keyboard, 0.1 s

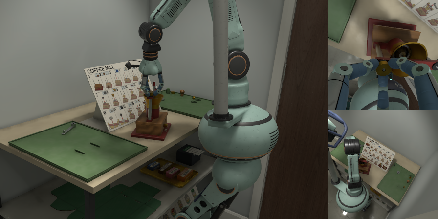R -39 360 1302, 3 99 16, 53 -15 83, 21, tips 0 -17 145, 16 9 147, -17 9 147. Base. Camera 563, 2 32 95, 100 -6 0

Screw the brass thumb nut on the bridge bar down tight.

> q10 l2 z3 thumb 0 -3 0 index 3 2 0 middle -3 2 1
